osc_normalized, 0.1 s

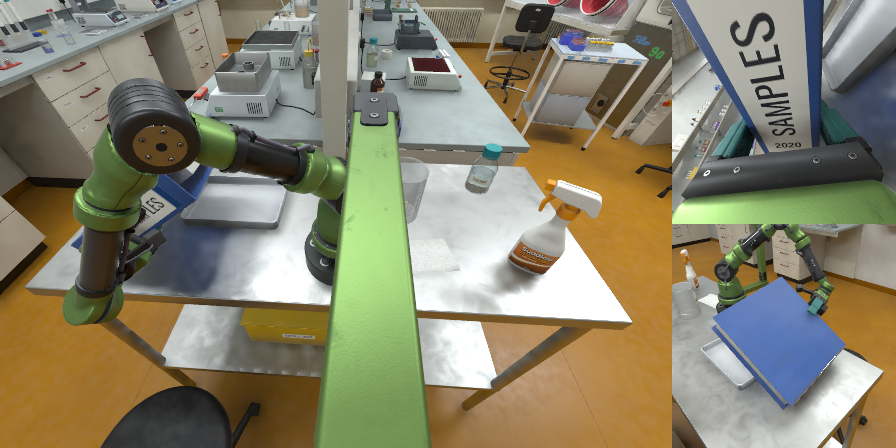R 431 26 137, 32 -94 -10, -54 -9 -84, 83. Camera -15 420 548, 4 -69 -72, -100 -6 0

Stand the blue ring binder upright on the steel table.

[0.085, 0.016, 0.044, -0.028, 0.152, 0.010, -0.54]
